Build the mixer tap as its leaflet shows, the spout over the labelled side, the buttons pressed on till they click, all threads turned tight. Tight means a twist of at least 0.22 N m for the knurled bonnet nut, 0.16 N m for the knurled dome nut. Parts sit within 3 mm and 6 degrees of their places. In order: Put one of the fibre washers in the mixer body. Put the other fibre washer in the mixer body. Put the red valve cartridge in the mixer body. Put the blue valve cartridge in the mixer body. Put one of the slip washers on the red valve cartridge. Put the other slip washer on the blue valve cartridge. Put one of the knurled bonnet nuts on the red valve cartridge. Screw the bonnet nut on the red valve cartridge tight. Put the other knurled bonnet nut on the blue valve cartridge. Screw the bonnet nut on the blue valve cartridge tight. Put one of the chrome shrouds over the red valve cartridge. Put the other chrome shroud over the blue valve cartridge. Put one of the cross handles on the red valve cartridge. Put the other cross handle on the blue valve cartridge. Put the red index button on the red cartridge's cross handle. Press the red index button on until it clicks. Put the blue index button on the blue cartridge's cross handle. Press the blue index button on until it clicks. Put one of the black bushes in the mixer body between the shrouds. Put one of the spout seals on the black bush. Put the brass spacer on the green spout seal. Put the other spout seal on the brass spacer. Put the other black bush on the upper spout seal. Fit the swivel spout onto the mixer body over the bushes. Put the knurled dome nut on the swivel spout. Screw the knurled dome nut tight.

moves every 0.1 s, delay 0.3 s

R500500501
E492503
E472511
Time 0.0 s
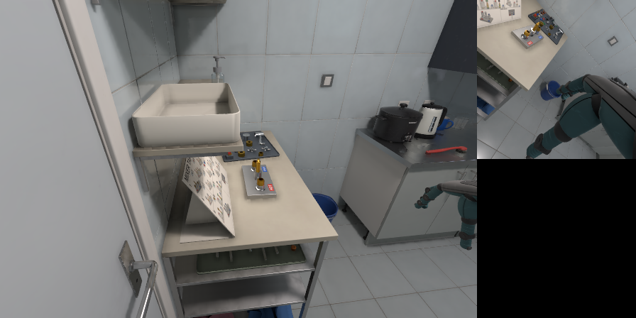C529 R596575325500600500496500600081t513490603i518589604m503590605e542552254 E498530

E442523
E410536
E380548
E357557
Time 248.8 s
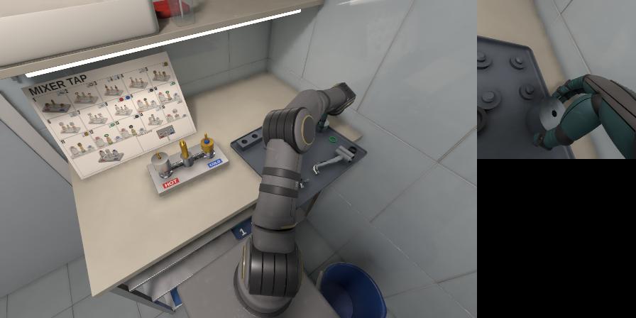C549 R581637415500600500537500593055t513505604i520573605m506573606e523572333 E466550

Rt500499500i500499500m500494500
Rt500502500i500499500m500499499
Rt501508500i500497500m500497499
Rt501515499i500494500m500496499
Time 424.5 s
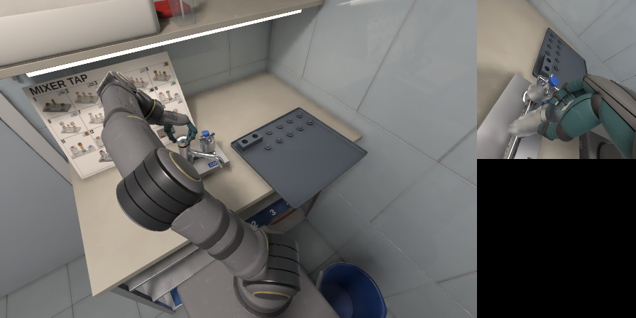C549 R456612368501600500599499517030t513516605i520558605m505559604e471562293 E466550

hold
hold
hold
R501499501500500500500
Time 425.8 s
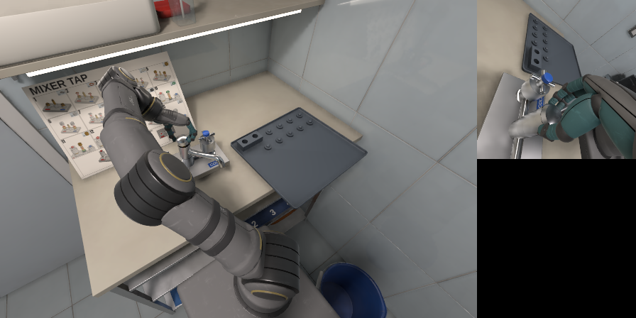C549 R457612368501600501600499505032t512514605i520558605m505559604e468565295 E466550

Rt500496500i500508500m500506500
Rt500497500i500506500
Rt500499500m500504501
hold
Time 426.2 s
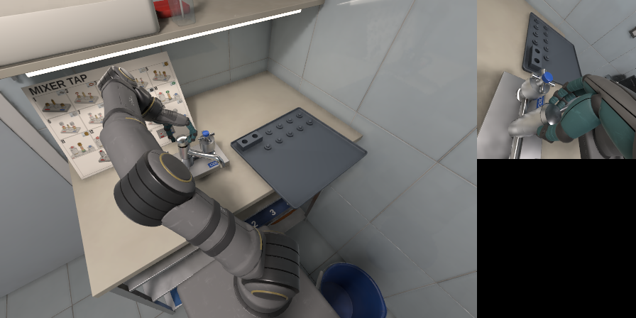C549 R456612367500600500600500506038t513512605i520563605m505563605e468565295 E466550

R501500501500497500500
R501500501500490500500m500501500
R501500501500477500500
R501499501500458500500e526472473
R500499500500442500500
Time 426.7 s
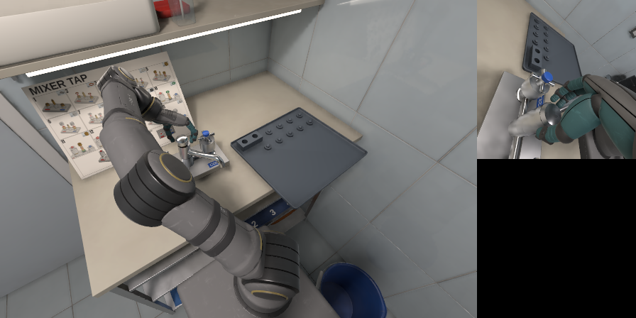C549 R456612368500600500600500508043t513511605i520567605m505567605e469564294 E466550

R500499500500432500500e562457473
R500500500500428500500
R500501501500427500500
R499502501500427500500
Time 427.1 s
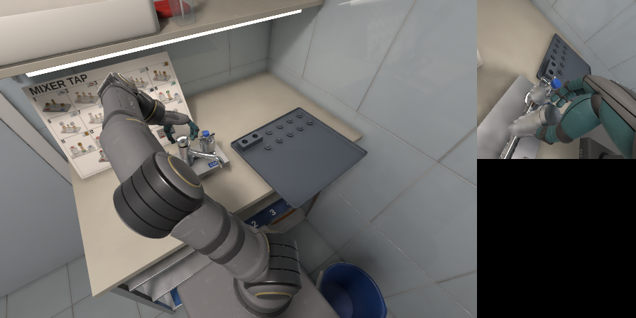C550 R459614366500600500585500553044t513511605i520567605m505567605e484557283 E466550

R498502500500428500500e590490523
R498501500500428501500
R499499500500428501500
R500498501501427501500
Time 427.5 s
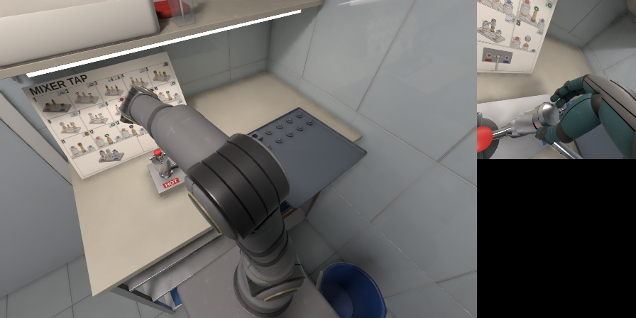C549 R456611368500600500519500598044t513511605i520567605m505567605e509545287 E466550

R500500501500427501500
R500502501500427500500
R500503501500427500500
R500503501500427500500
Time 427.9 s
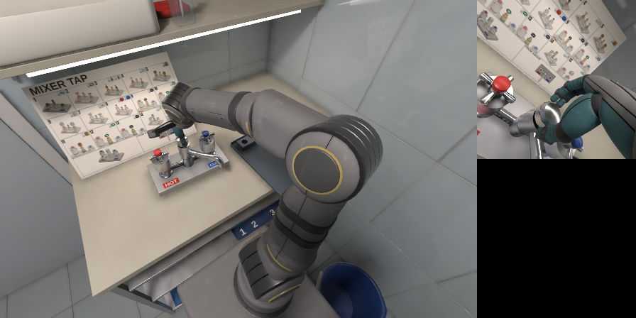C549 R455611367500600500440500580044t513511605i520567605m505567605e536552302 E466550

R500502501500427500500
R500502500499432501500
R500501500499443501500
R500501500500455500500
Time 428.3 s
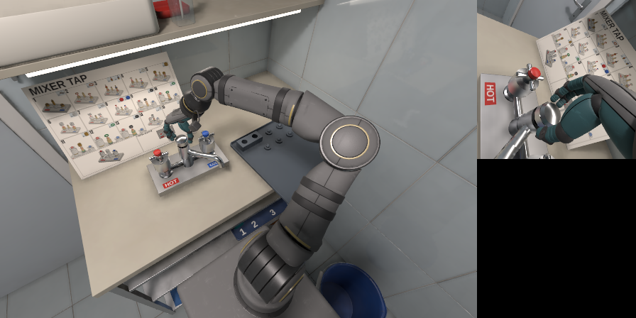C549 R455611367501600500401501511044t513511605i520567605m505567605e544575326 E466550

R500500500500463500500
R500500500500470500500
R500500500500480500500
hold
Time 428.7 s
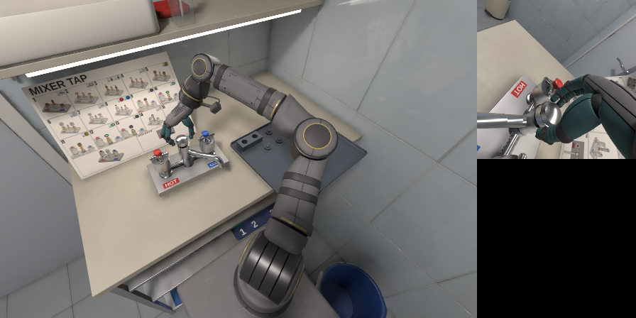C549 R455612367500600500414500449044t513511605i520567605m505567605e534584336 E466550

hold
hold
hold
Rt500505500i500496500m500495500
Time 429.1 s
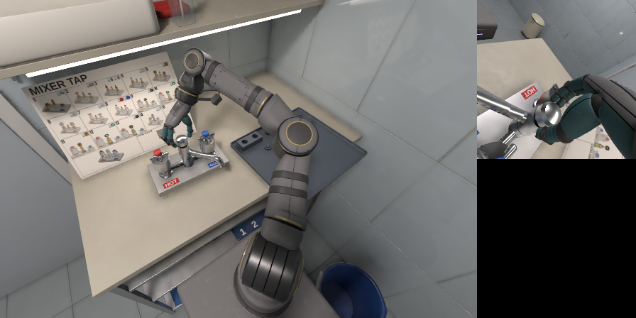C550 R458615365500600500428500431044t513511605i520567605m505567605e533588337 E466550

Ri500495500
Rt500505500m500495500
R500499500t500505500i500495500m500495500
Rt500505500i500495500m500495500
Rt500500499i501500500m500497500
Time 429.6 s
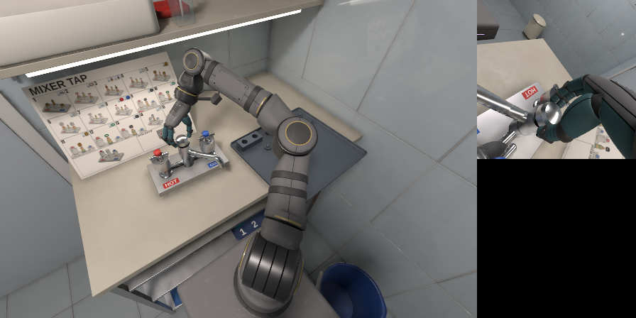C549 R455612367500600500428500431036t513515605i520563605m505563605e529585338 E466550

Rt500506499i500498500m500498499
Rt501512497i499495499m500495498
Rt501518496i499492498m500493497
Ri499492498
Ri499491498m499491497
hold
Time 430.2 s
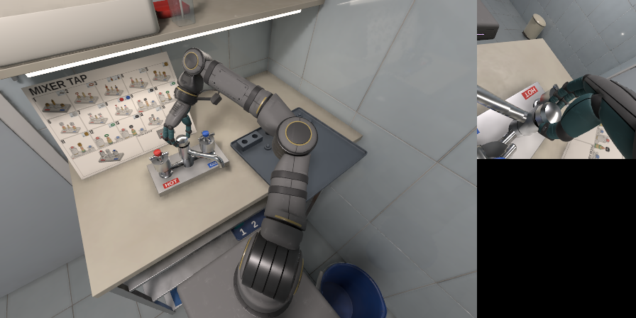C549 R455612367500600500427500431030t512518604i520561605m505560605e529585338 E466550

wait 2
R500499500500503500500
R500499500500510500500e510500497
R500499500500523500500
R500499501500542500500
R500499501500558500500
R500499501500568500500e541461454
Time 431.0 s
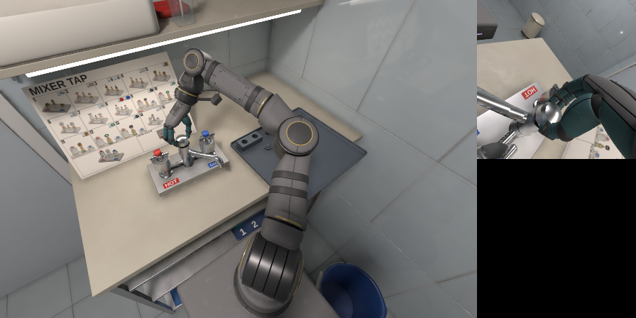C549 R455612367500600500424500436030t512518604i520561605m505560605e532585337 E466550

R501499501500572501500
R501499501500573501500
R501499501500573501500
R501498501500573501500
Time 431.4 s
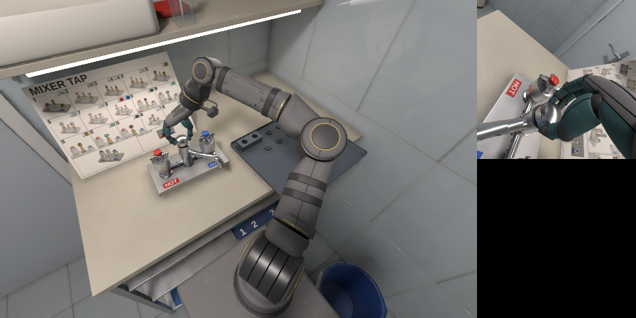C549 R455612367501600500400501493030t512518604i520561605m505560605e545574325 E466550

R501499501501573501500
R501500501501574500500
R501501501500574500500
R501501502500574500500
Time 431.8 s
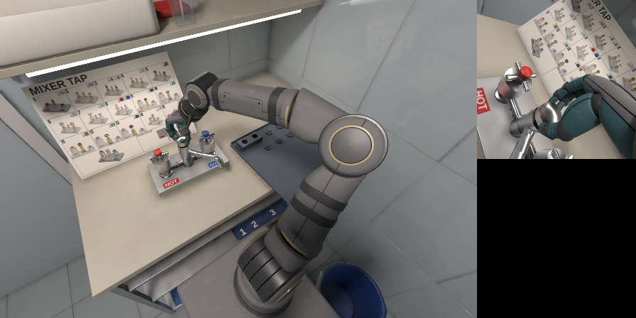C549 R456611367500600499428501569030t513518604i520561605m505561605e534551299 E466550

R502500502500574500500
R502500501501573499500
R502499501501573499500e410525490
R501499500501573499500t501518496m500493498
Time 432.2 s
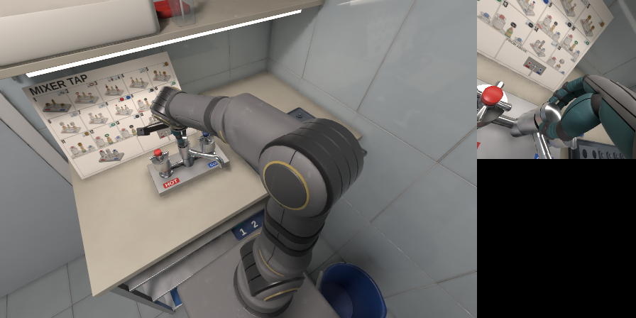C549 R456612368500600499503501600030t513518605i520561605m505560605e507545286 E466550

R501500500500568500500e430539516
R501500500500556500500
R501500500500544500500
R501500500500537500500
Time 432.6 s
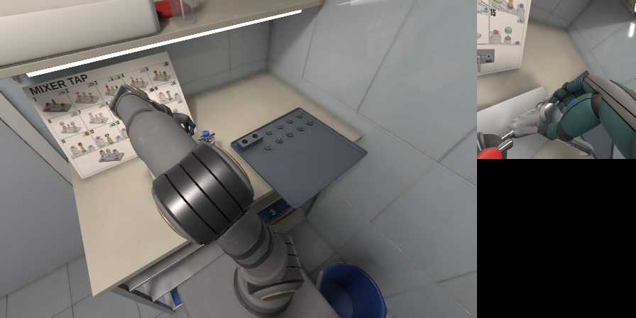C549 R456612368500600500576500565030t513517605i520560605m505559605e479555285 E466550

R501500500500530500500
R501500500499520500500
hold
hold
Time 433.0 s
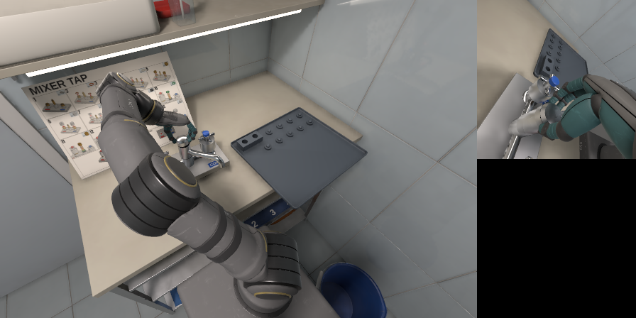C549 R456612367500600501598500518030t512517605i520560605m505559605e469564292 E466550

hold
hold
Rt501511498i499496499m500496499
Rt500502500i500499500m500499500
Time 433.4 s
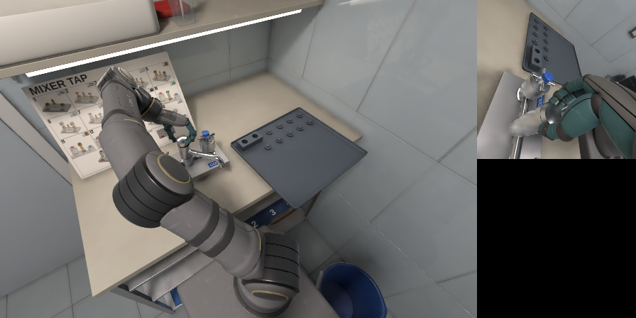C550 R459615365500600500600500506030t512517605i520560605m505559605e471568293 E466550

Rt500499500i500501500m500501500
Rt500499500i500502500m500502500
Rt500498500i500502500m500502500
Rt500498500i500503500m500503500
Rt500495500i500505500m500505500
Rt500497500m500505500
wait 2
R500499501500497500500
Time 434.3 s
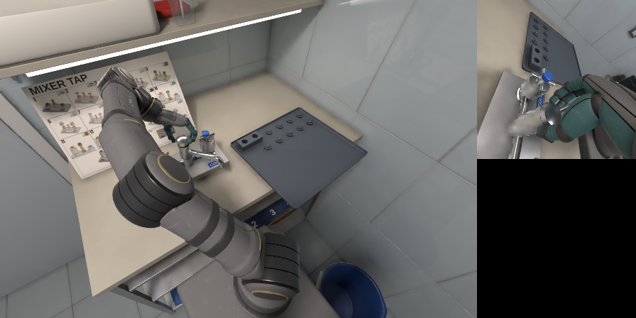C549 R456612367500600500600500506040t512512605i520565605m505565605e468565295 E466550

R500499501500490500500e507491493
R501499501500477500500
R501499501500458500500
R501499501500442500500e544462468
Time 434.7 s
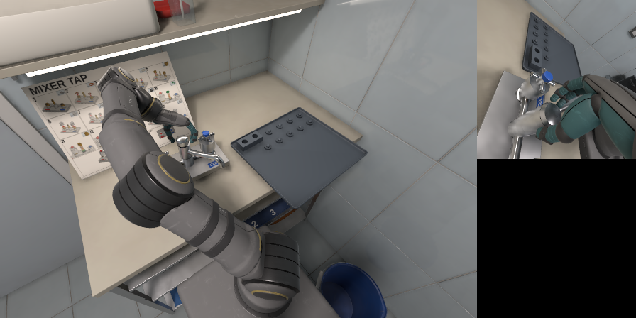C549 R456612367500600500600500507043t512511605i520567605m505567605e468565294 E466550

R501500500500432500500
R500500500500428500500
R499501500500427500500
R499502501500427501500
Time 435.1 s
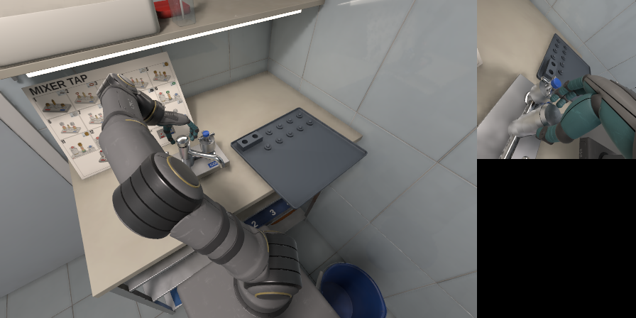C550 R459614366500600500585500553043t512511605i520567605m505567605e484557283 E466550

R499502501500427501500e591490523
R499502501500428501500
R499498500501428501500
R499497500501428501500e580528551
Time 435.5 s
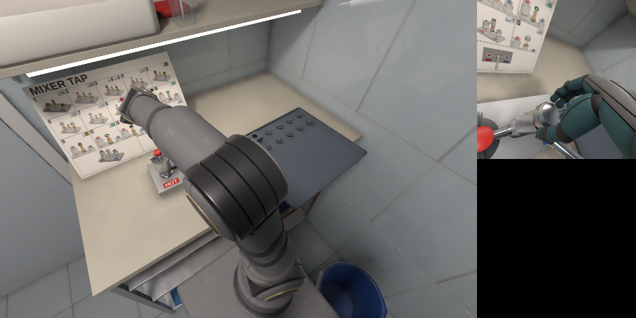C549 R456612368500600500519500598043t512511605i520567605m505567605e509545287 E466550

R500499501500427500500
R500502502500427500500
R500504502500427500500
R500503501500427500500
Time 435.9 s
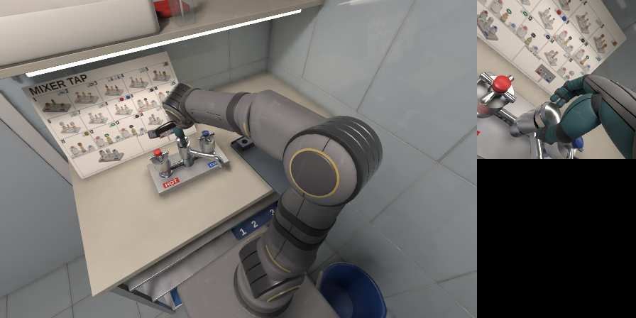C549 R455611367500600500441500580043t512511605i520567605m505567605e535552301 E466550

R500502500500427500500
R500502500499431500500
R500502500499443501500
R500501500499455501500e468525528
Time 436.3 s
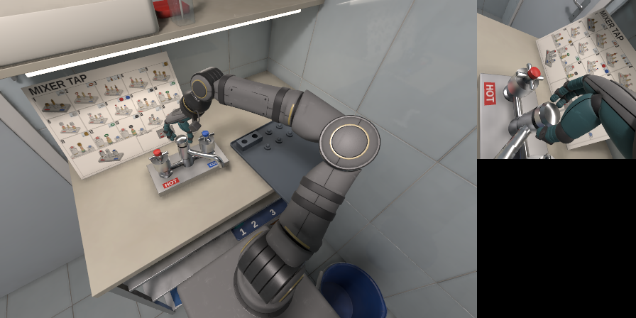C549 R455611367501600500401500511043t512511605i520567605m505567605e544574325 E466550

R501500499500463500500
R501499500500470500500
R500499500500481500500
R500500500500491500500
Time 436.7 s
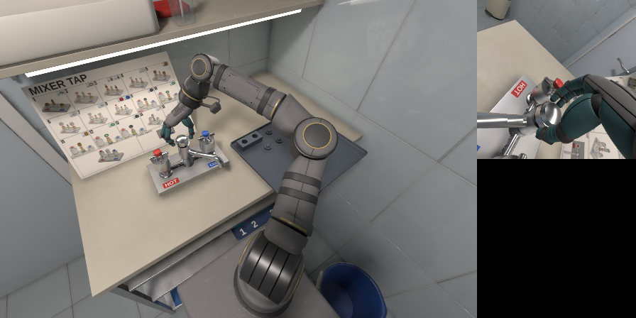C550 R458615365500600499414499448043t512511605i520567605m505567605e537587335 E466550

R500500500
hold
hold
Rt500506500i500496500m500496500
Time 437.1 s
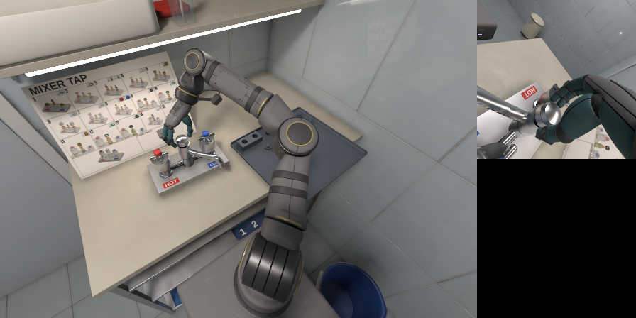C550 R459615365500600499428499431043t512511605i520567605m505567605e533589337 E466550

Ri500495500m500495500
Rt500507500i500495500m500495500
Rt500506500i500495500m500495500
Rt500501500i500495500m500495500
Rt500502499i500499500m500499500
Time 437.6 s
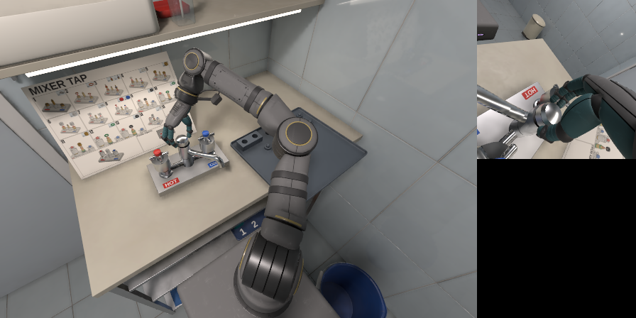C549 R455612367500600499427499431035t512515605i520563605m505563605e529586338 E466550

Rt501509498i499497499m500497499
Rt502516496i499495499m500495498
Rt502518496i499493499m500493498
Ri499492498m500492497
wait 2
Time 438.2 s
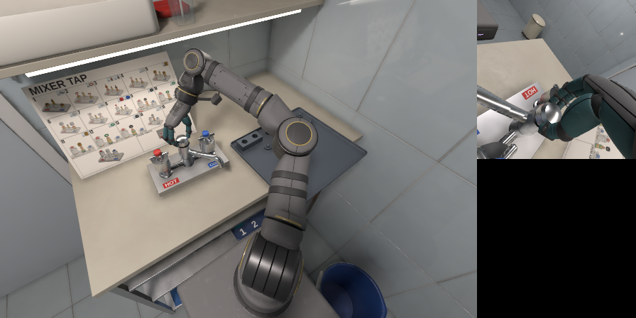C549 R455612367500600499427499431030t513518604i520561605m505561605e530586338 E466550

R500499500501503500500t501517496
R500499500500510500500
R500499500500523500500
R500499500500542500500e535485480
R500499500500558500500
R500499501500568500500t502515497i499493499m499493498
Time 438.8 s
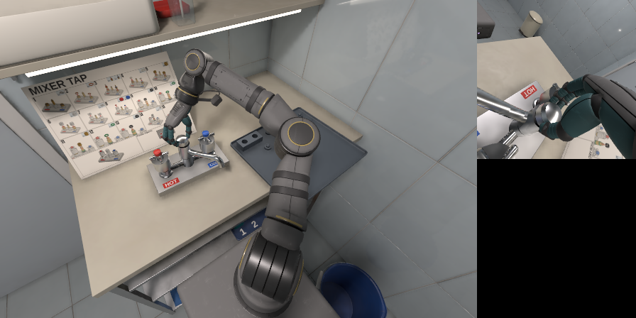C549 R455612367500600500421500439030t512518604i520560605m506561605e532585337 E466550

R500499501500571500500t502516496m499492498
R500499501500572501500t502517496i499492499e505436434
R500499500500572501500t502512497i499494499m500495499
R500498500500573501500
